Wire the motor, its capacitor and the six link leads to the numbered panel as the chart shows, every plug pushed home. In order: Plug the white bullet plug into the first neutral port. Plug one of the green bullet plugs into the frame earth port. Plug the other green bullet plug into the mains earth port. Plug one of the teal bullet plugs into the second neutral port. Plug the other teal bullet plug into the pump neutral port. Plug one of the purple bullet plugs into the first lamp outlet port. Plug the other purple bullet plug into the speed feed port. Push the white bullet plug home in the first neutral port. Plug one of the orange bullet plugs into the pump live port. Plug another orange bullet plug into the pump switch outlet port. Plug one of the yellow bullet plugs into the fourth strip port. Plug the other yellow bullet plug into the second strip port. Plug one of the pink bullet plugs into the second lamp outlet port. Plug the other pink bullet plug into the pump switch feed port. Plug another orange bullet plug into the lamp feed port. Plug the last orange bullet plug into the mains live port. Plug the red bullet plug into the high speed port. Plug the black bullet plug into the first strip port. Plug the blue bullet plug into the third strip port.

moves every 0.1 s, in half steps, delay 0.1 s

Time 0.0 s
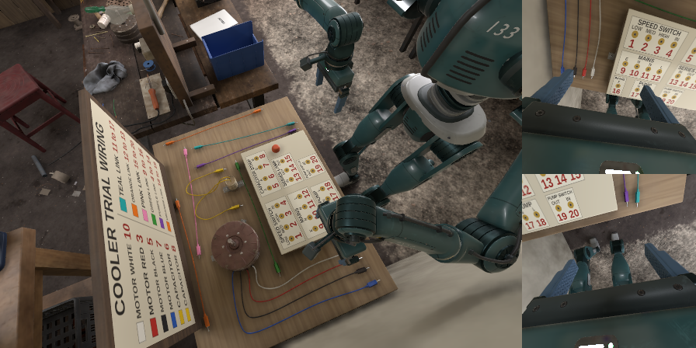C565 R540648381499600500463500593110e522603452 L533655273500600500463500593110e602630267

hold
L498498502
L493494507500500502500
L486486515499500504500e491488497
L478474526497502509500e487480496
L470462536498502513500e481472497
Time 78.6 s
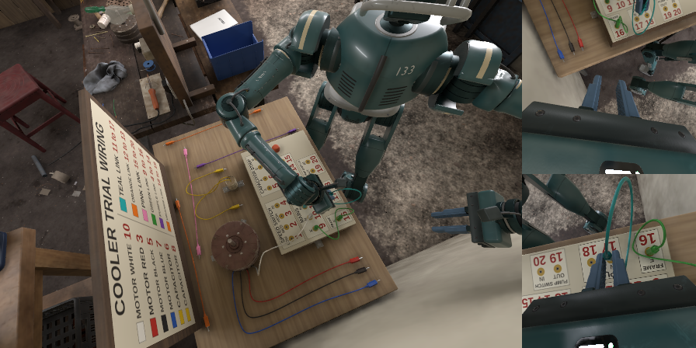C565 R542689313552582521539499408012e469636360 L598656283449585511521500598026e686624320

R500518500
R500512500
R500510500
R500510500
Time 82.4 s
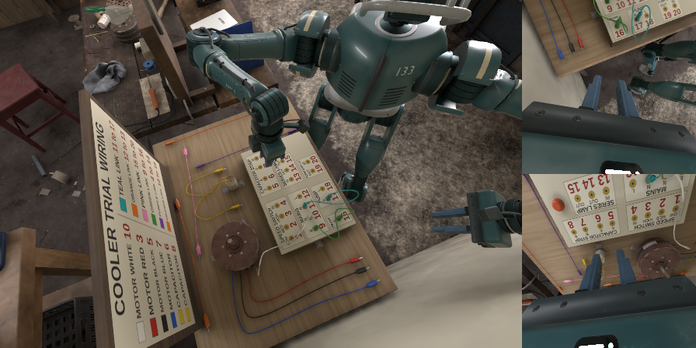C565 R488651329486599494538500408025e452607391 L598656283449585511521500598026e686624320

R382536547484500546500e475534590
R386544547485500543500
R390552546485500539500
R396562545486500535500
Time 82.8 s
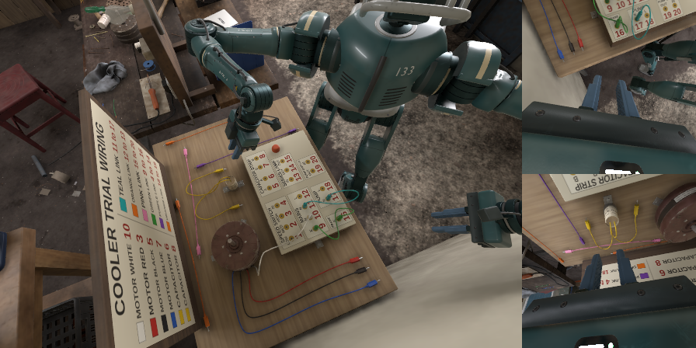C565 R463658339455588482538501407025e446614411 L598656283449585511521500598026e686624320

R400570544488500535500
R405576539487500531500
R413584536488500526500
R428588531493500518500
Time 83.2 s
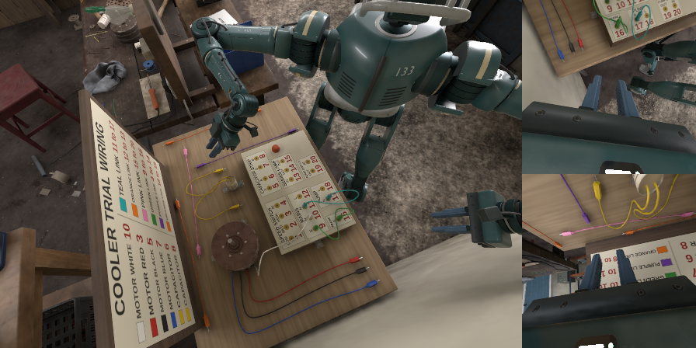C565 R441673348435572474537500407025e446626430 L598656283449585511521500598026e686624320

R442592527496500511500
R461588519
R476576512
R489544504
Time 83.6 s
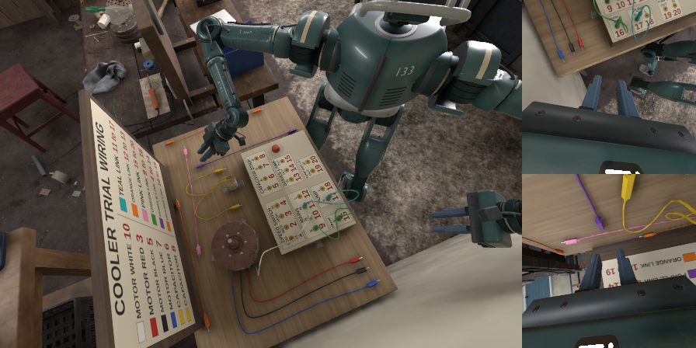C565 R428691354429564472537500407025e448630436 L598656283449585511521500598026e686624320

R496516501
R502502500
hold
hold
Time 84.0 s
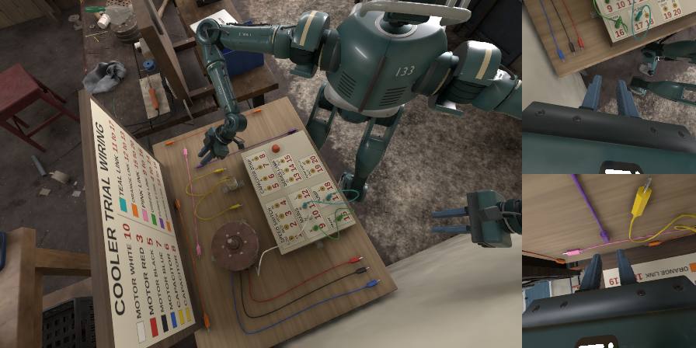C565 R427697355429564472537500407025e447631435 L598656283449585511521500598026e686624320

hold
R491522497
R483542497500498500500
R481544495
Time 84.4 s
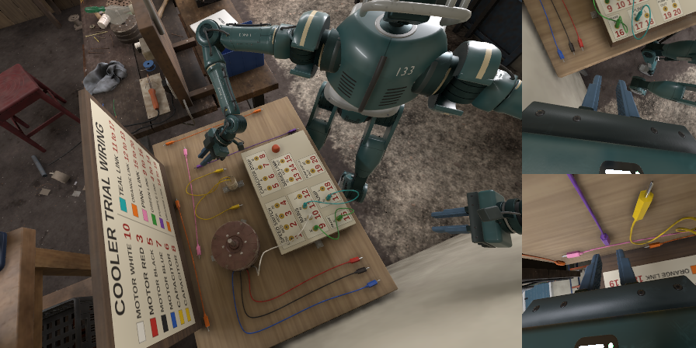C565 R426700354429564472537500407025e447631435 L598656283449585511521500598026e686624320

R483534495
R489522496
R494514499
R498506498
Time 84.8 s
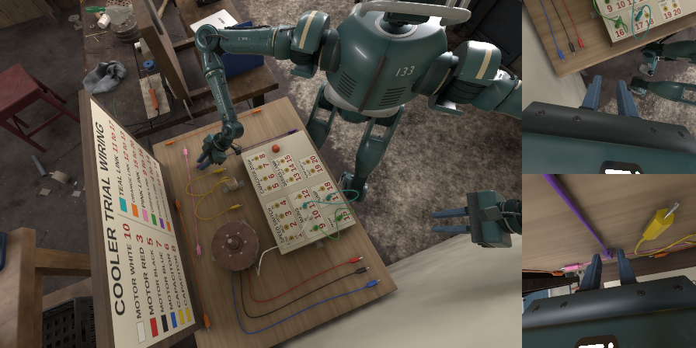C565 R422706353429564471538500407025e446632431 L598656283449585511521500598026e686624320

hold
hold
R500502500500500500475
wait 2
R500502498
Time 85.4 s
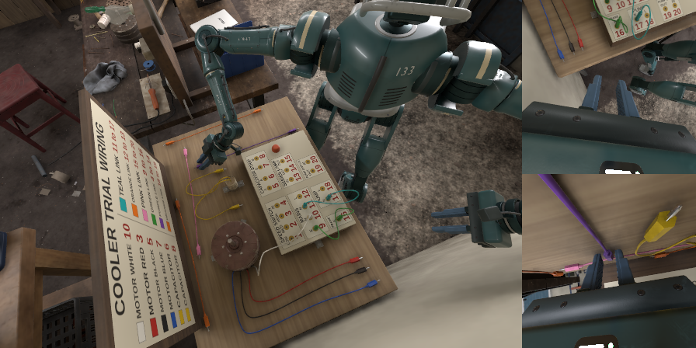C565 R422707354429564471538500407017e446632431 L598656283449585511521500598026e686624320

hold
hold
hold
hold
R500464498
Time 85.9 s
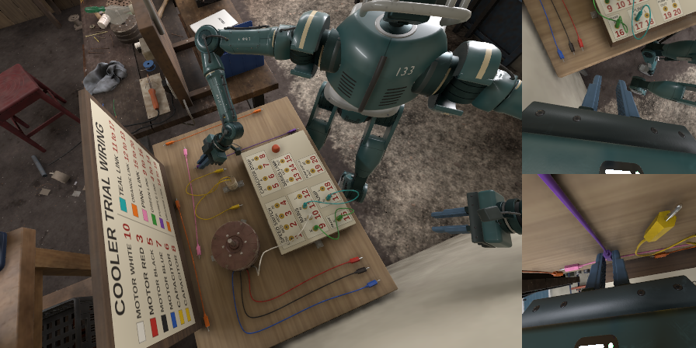C565 R422707353429564471538500407012e446632431 L598656283449585511521500598026e686624320

R500422498499500496500
R500394500496502491500
R500384500493504485500
R500380500490506477500
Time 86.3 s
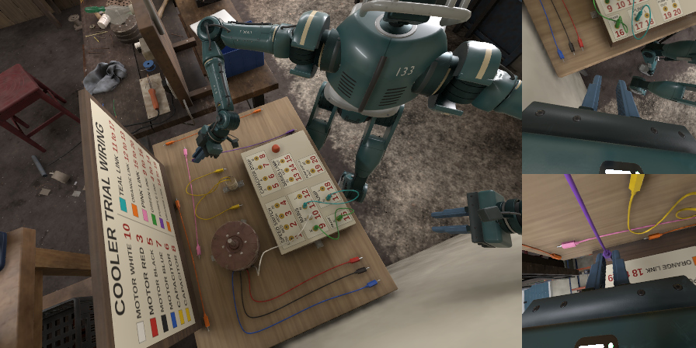C565 R422690353432567471537497407012e448630438 L598656283449585511521500598026e686624320

R502378498487508472500
R502380498486512468500
R500378498487512464500
R502376500487514462500
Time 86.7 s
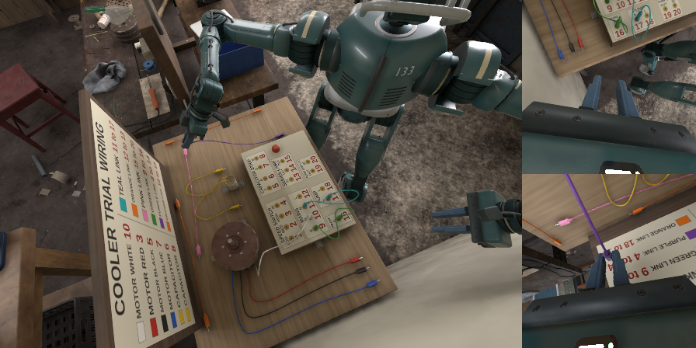C565 R422663353445577468527481406012e450629444 L598656283449585511521500598026e686624320

R506376499487516460500
R510376498486516456500
R512376500488516453500e490460453
R521384502490518457500e492452453
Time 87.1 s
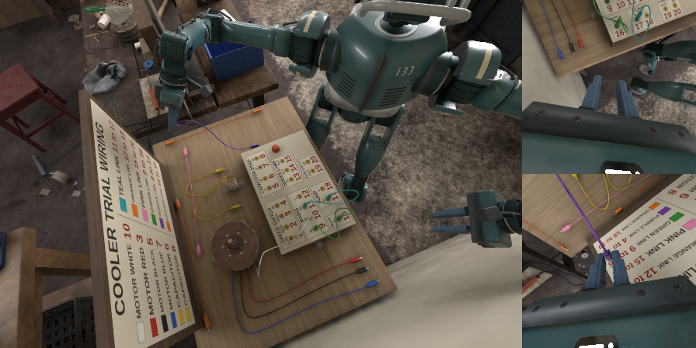C565 R424636353468588465508466406012e448625438 L598656283449585511521500598026e686624320

R531396505493518459500
R544434508496514464500
R549472512497512472500
R551512513497512474500
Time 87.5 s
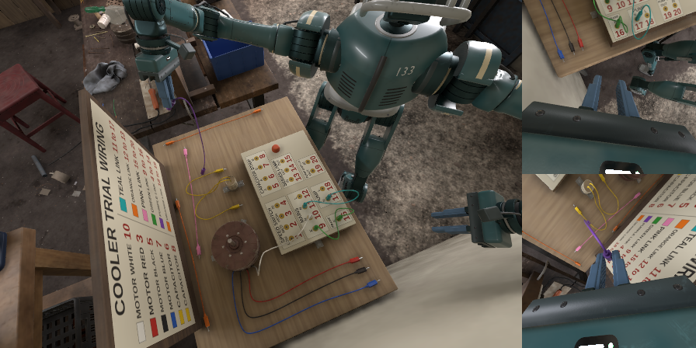C565 R431618354490592463486462409012e447616430 L598656283449585511521500598026e686624320

R551546511499512470500
R546582508499514462500
R543600502499516458500
R558598494501518457500
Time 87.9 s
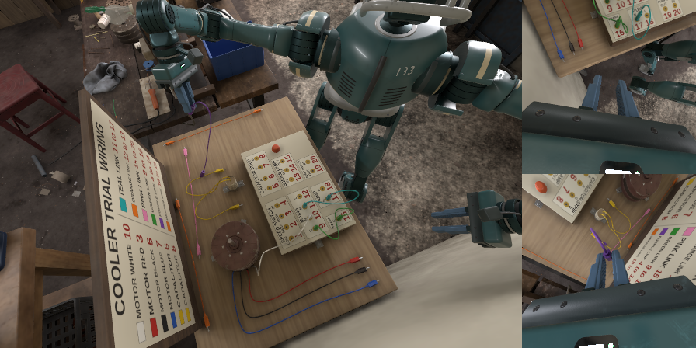C565 R442630357509592462468467411012e448621436 L598656283449585511521500598026e686624320

R576584484502518457500
R593572477503516459500
R601566476503514461500
R605562473504514463500
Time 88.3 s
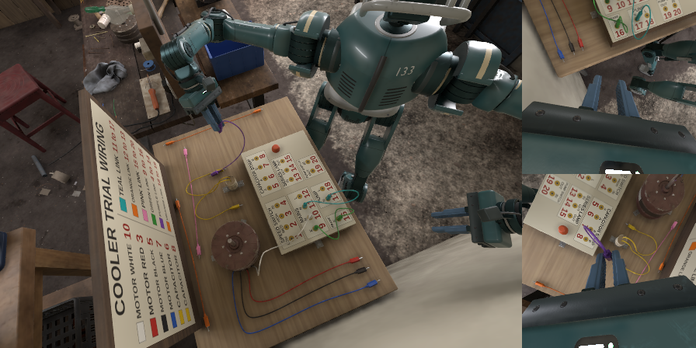C565 R460648353532586461449481416012e450627443 L598656283449585511521500598026e686624320

R607560473504512467500
R611560472505510471500
R609560473504506477500
R605566473502504487500
